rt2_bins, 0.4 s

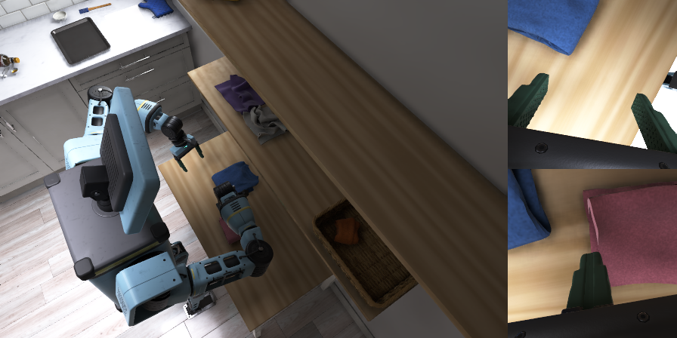R 356 2 865, 3 3 -100, 1 -100 -3, 0. L 325 263 954, 10 -39 -92, -97 -26 0, 90. Base. Camera 158 -553 2236, 26 43 -87, 85 -53 -1

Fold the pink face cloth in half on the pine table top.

0 157 118 123 106 128 128 255 128 128 128 128 128 128 46 128 128 128
